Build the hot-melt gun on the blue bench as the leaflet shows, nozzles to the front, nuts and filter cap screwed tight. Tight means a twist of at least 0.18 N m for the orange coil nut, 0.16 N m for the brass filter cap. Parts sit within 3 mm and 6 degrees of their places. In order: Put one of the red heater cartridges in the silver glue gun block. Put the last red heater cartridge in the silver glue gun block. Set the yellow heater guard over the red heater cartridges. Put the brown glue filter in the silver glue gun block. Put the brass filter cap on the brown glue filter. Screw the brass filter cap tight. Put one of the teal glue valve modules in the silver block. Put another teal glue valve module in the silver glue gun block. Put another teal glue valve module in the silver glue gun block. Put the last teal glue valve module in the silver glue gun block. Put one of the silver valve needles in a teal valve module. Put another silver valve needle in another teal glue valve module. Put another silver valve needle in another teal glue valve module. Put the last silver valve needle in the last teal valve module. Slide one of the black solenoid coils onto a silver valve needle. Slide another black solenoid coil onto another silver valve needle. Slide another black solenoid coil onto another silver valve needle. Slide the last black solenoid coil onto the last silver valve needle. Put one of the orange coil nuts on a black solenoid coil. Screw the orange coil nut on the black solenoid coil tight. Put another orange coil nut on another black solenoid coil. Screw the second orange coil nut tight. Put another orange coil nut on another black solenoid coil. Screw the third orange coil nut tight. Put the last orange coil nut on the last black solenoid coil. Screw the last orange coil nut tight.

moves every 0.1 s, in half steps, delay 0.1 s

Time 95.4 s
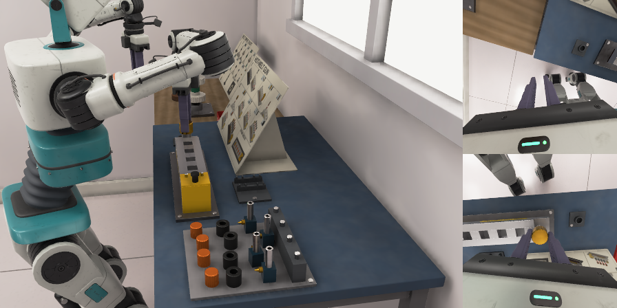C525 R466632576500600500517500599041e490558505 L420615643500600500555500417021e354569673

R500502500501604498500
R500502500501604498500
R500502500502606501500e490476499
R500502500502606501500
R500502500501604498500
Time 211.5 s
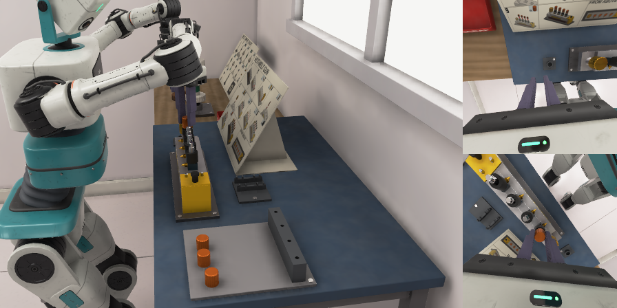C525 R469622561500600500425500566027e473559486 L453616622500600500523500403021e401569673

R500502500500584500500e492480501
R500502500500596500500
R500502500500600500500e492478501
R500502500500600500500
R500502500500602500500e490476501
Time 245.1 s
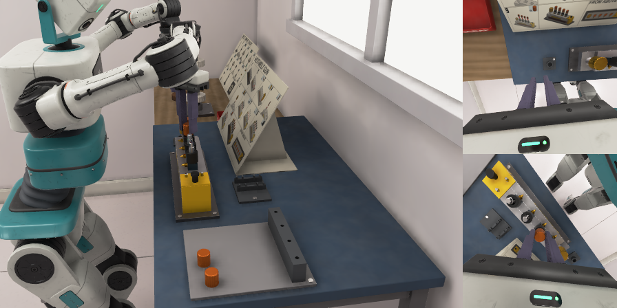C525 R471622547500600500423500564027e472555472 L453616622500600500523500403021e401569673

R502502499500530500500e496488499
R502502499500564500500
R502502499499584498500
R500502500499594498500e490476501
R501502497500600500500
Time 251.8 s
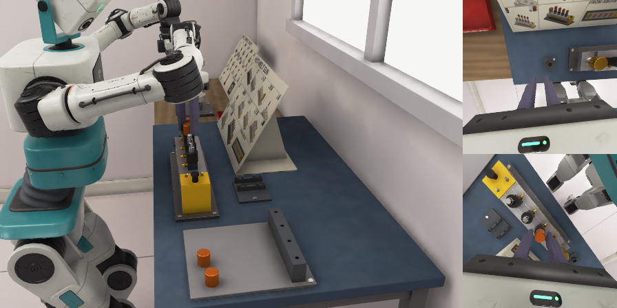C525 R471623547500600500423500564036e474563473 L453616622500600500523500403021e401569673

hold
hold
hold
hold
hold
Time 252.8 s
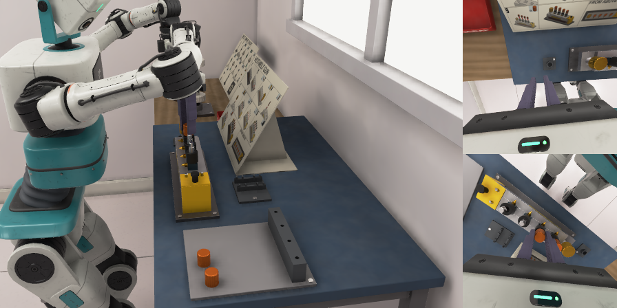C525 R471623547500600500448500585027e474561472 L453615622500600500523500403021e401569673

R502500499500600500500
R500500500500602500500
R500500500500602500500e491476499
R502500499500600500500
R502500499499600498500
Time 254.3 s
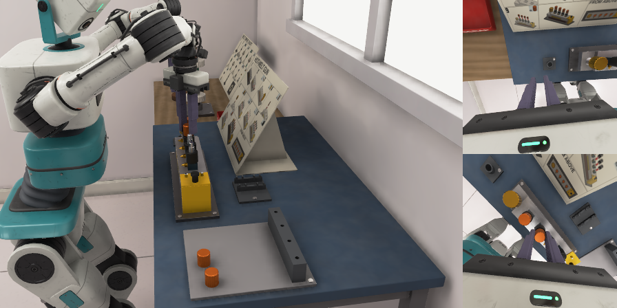C525 R471623547500600500570500429027e465542474 L453616622500600500523500403021e401569673

R502500499499602498500e478468509
R501500497500602500500
R499500498500600500500e475466513
R499502498499600498500
R500502500499594498500
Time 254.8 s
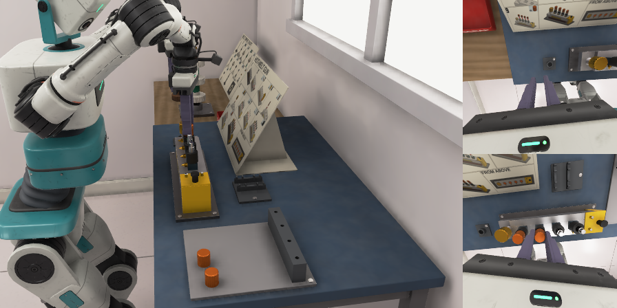C525 R471623547499600501480500402027e459533476 L453615622500600500523500403021e401569673

R502500499500582500500e476474516
R502500499500558500500
hold
R500500500499504498500
hold
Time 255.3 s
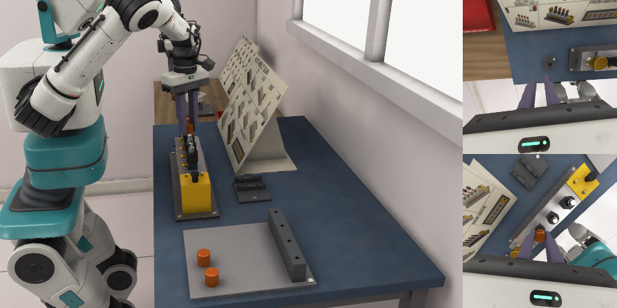C525 R471623547500600500426500433027e454528479 L453616622500600500523500403021e401569673

hold
R502500499500500500514
R502500499500500500509
hold
hold
hold
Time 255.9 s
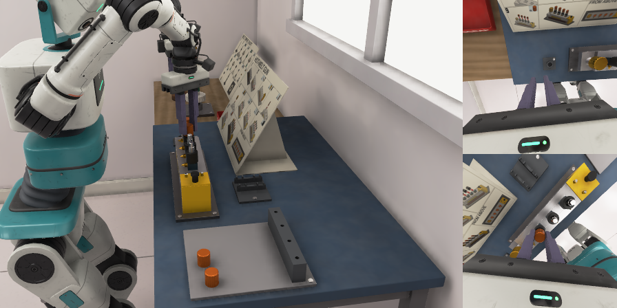C525 R471623547500600500426500433027e454528479 L453616622500600500523500403021e401569673

hold
R498500501500484500500
R498500501500454500500
R499502498500428500500
R500502500500412500500e522524489
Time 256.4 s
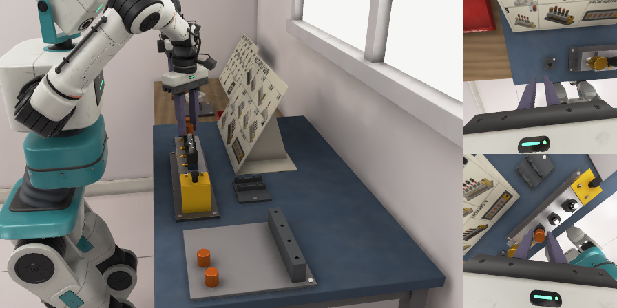C525 R471623547500600500438500421036e456529478 L453616622500600500523500403021e401569673

R500500500500402500500
R500498500500398500500
R500500500500400500500e522530491
R500502500498400501500
R500500500497400499500e518528496
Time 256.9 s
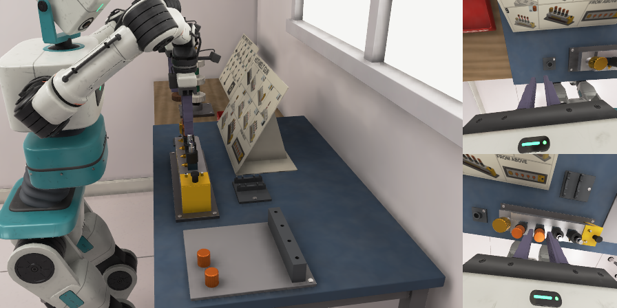C525 R471623547500600501525501403036e462538474 L453616622500600500523500403021e401569673

R500500500500400500500
R500500500500398500500e515526495
R500500500500398500500
R500500500500400500500e514524497
R500500500500400500500
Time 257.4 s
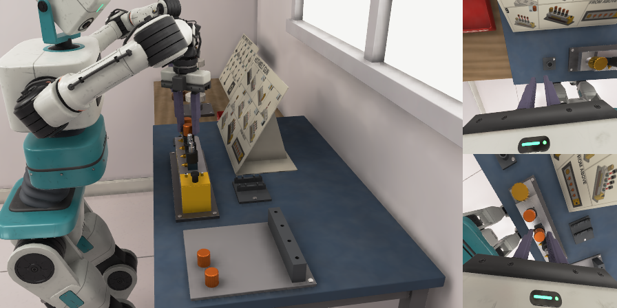C525 R471623547500600500594500467036e467546473 L453615622500600500523500403021e401569673

R500500500500398500500
R500502500499398498500e511524501
R501500502499400498500
R500500500500400500500e508520499
R502500499500400500500
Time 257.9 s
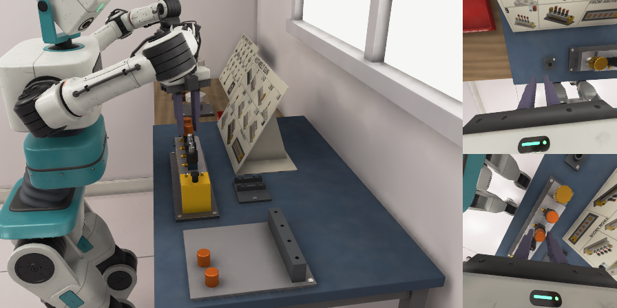C525 R471623547500600500580500560036e471553472 L453616622500600500523500403021e401569673

R500500500500398500500e507520502
R500500500500398500500
R500500500499400498500
R500500500499400498500e507518502
R500500500498398501500
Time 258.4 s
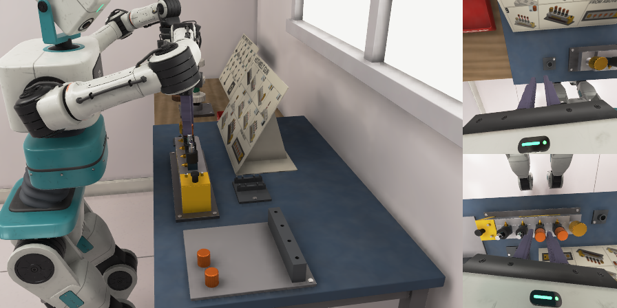C525 R471623547500600500496500600036e473559472 L453616622500600500523500403021e401569673

R498500501498406501500e505514503
R500502500500418500500
R500500500500442500500
R500500500500476500500
hold
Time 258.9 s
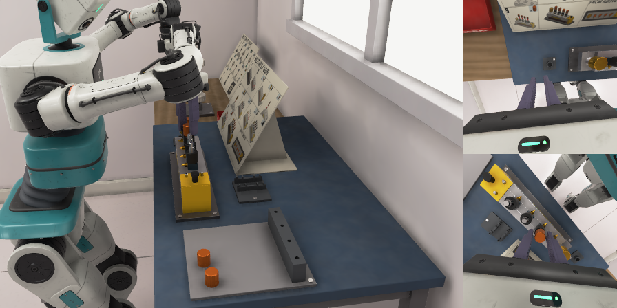C525 R471623547500600500425500566036e474563473 L453616622500600500523500403021e401569673

R500500500500500500500
R500500500500500500464
hold
hold
hold
hold
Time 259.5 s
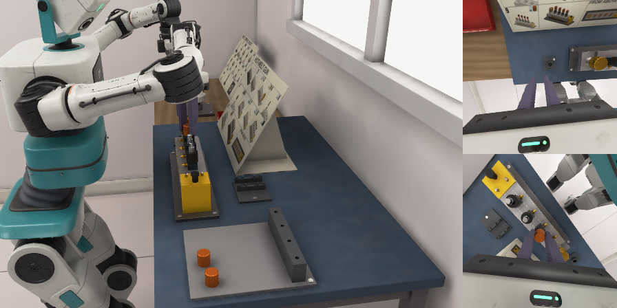C525 R471623547500600500423500564027e474563473 L453616622500600500523500403021e401569673

hold
R500500500500516500500
R500500500500546500500e497488497
R500500500500572500500
R500500500500590500500e494482496
R502500499500598500500
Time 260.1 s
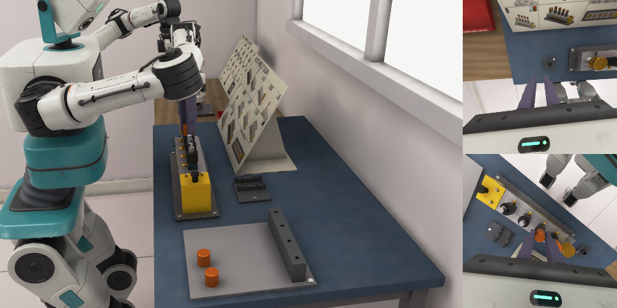C525 R471623547500600500448500585027e474561473 L453615622500600500523500403021e401569673

R502500499500600500500e492480496
R502500499500602500500
R500500500499602498500e491476499
R500500500499600498500
R502500499499600498500e491476499
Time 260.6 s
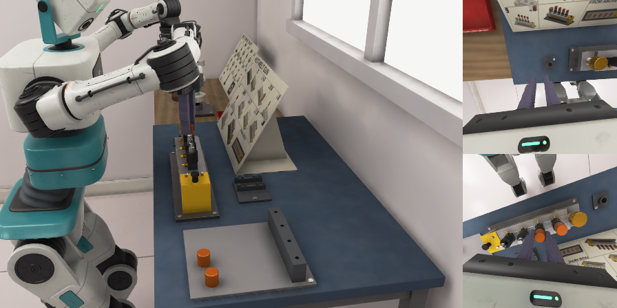C525 R471623547499600500540500591027e472556472 L453616622500600500523500403021e401569673

R502500499500602500500
R502500499500602500500e489474499
R500500500499602498500
R500502500499600498500
R502500499499600498500e486474503
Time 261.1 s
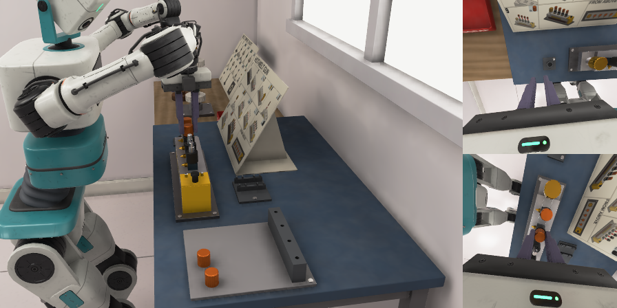C525 R470623547499600500598501517027e469549472 L453615622500600500523500403021e401569673

R502500499500602500500
R502502499499602498500e484470503
R502502499499600498500
R502502499499600498500e481470506
R502502499499602498500
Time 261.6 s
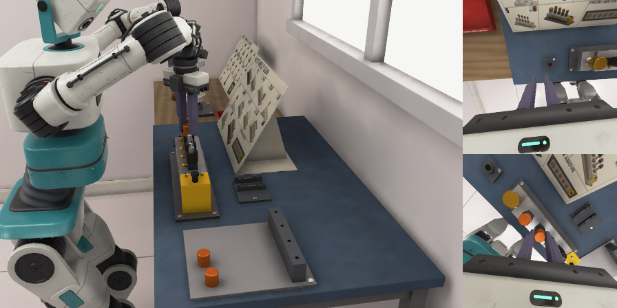C525 R470623547499600500570501429027e466542474 L453615622500600500523500403021e401569673

R502502499499602498500e480468509
R501502497499600498500
R501502497499600498500e477468512
R501502497500602500500
R501502497500594500500e474470517
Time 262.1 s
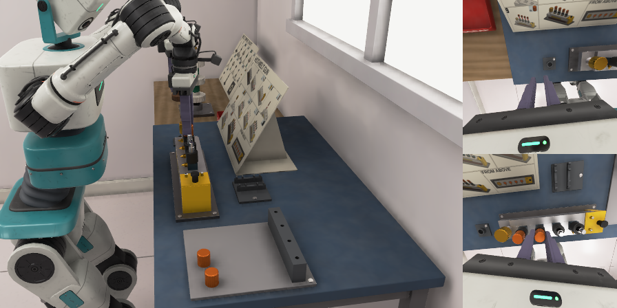C525 R471623547500600501480500402027e460534476 L453616622500600500523500403021e401569673

R499502498497582499500
R500502500497558499500
hold
R501502497500504500500
hold
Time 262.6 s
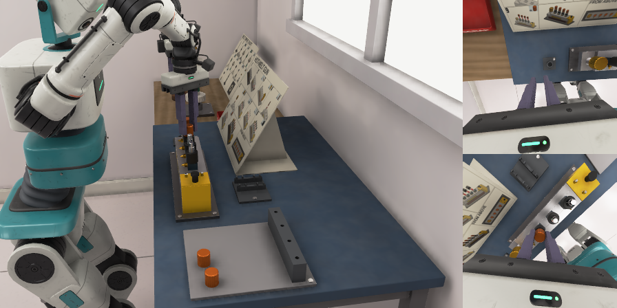C525 R471623547500600500426500433027e455529479 L453616622500600500523500403021e401569673

hold
R502502499499500498514
R502502499499500498509
hold
hold
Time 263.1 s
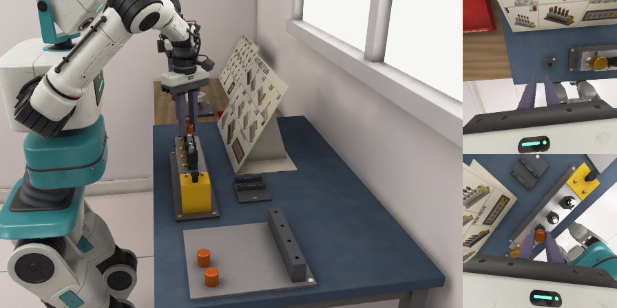C525 R471623547500600501426500433027e455529479 L453615622500600500523500403021e401569673

hold
R498500501
R498498501500484500500
R500498500500454500500
R500500500500428500500e518520490
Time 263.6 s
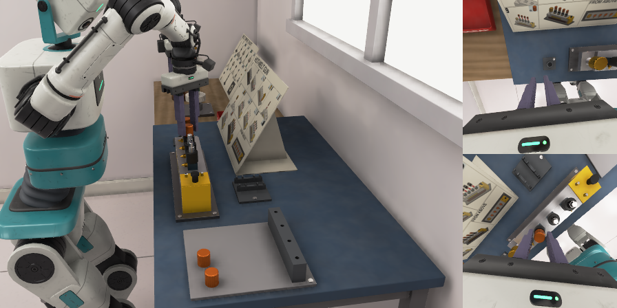C525 R471623547500600500433500426036e455529479 L453616622500600500523500403021e401569673

R500500500498410501500
R500500500498402501500
R501500502500400500500e523530488
R500500500500400500500
R500500500500400500500e518528492
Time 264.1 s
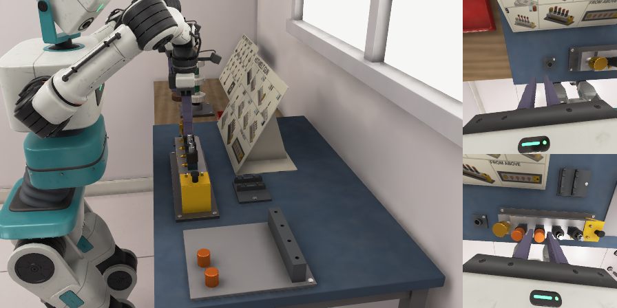C525 R471623547500600500516500401036e462537475 L453615622500600500523500403021e401569673

R500500500500398500500
R500500500500398500500e517528494
R500500500498400501500
R500500500500400500500e514524497
R500502500500400500500
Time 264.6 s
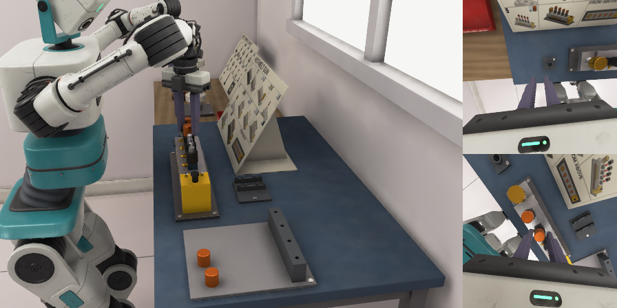C525 R471623547500600500591500458036e467545473 L453615622500600500523500403021e401569673

R500500500499398498500
R501500502499398498500e511524501
R500500500500400500500
R500500500498400501500e510522499
R500500500498398501500
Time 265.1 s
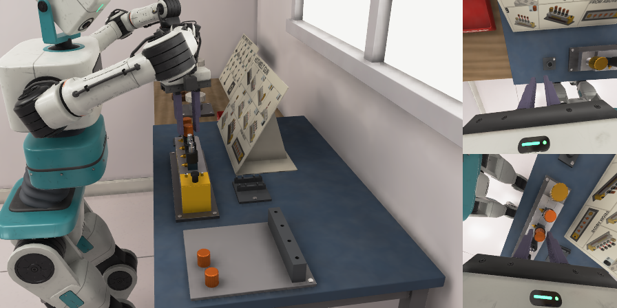C525 R471623547500600500586500551036e470552472 L453616622500600500523500403021e401569673

R500500500500398500500e508520499
R500500500500400500500
R500500500500400500500
R500502500500400500500e506518500
R500502500500398500500
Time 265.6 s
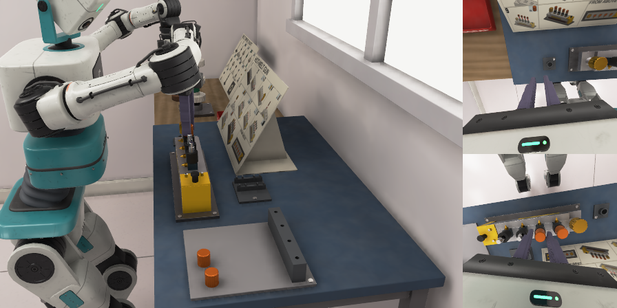C525 R471623547499600500505500600036e473558472 L453616622500600500523500403021e401569673

R500500500500398500500
R500500500500406500500e504516501
R500500500500418500500
R500500500500444500500
R500500500500476500500
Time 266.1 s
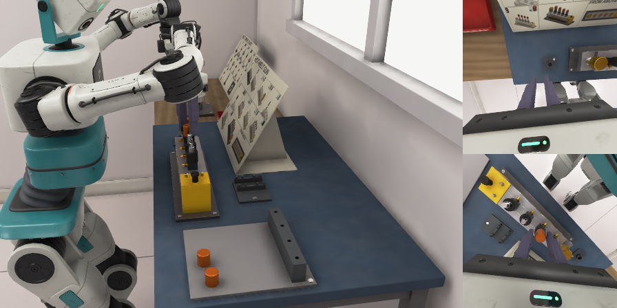C525 R471624547500600500427500569036e474563473 L453616622500600500523500403021e401569673

hold
hold
R500500500500500500464
hold
hold
hold
